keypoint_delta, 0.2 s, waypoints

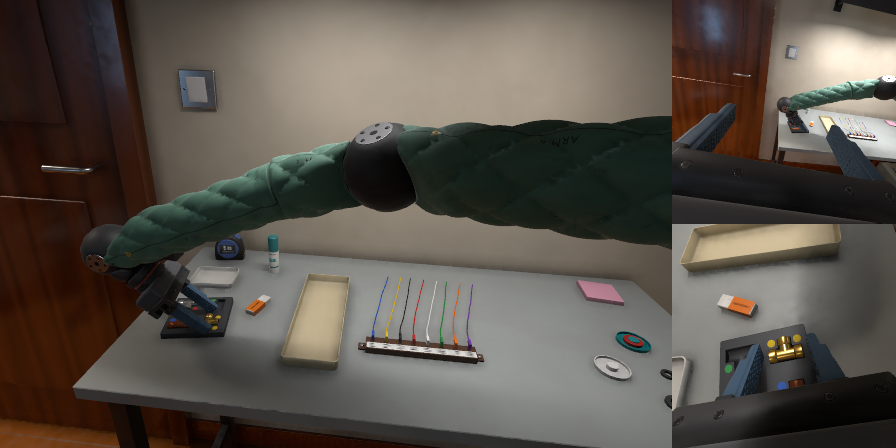R -235 467 612, 71 70 6, 8 0 -100, 52. L -498 101 86, 15 7 99, 99 6 -16, 110. Camera 495, 1 40 92, 100 -3 0

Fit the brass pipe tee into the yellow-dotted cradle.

R501495500 L500500500500500500500500500
